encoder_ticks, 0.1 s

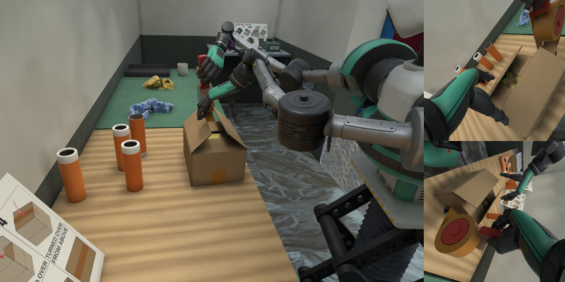R joints 62 52 -6 55 84 -108 -126, 548 -490 284, 60 8 -79, -25 96 -9, 16, tips 15 32 124, 21 63 125, 4 63 125, -12 55 119, -28 60 109. L joints 89 -16 -81 67 46 -84 69, 475 -247 230, 0 0 -100, -97 22 0, 96, tips 15 12 123, 21 -101 126, 4 -106 126, -13 -106 122, -28 -104 103. Torso joints 286. Base. Camera 455 626 599, 4 -88 -47, -100 -7 4
2748,2637,1985,2673,3006,823,618,16,15,32,124,21,63,125,4,63,125,-12,55,119,-28,60,109,3060,1861,1132,2813,2568,1087,2831,96,15,12,123,21,-101,126,4,-106,126,-13,-106,122,-28,-104,103,286,0,0,2048

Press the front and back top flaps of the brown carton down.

2749,2638,1985,2676,3006,821,621,1,12,70,105,20,40,115,5,54,121,-11,50,117,-27,59,109,3063,1863,1123,2815,2574,1093,2836,96,15,12,123,21,-106,124,4,-105,126,-13,-105,122,-28,-104,103,285,0,0,2048
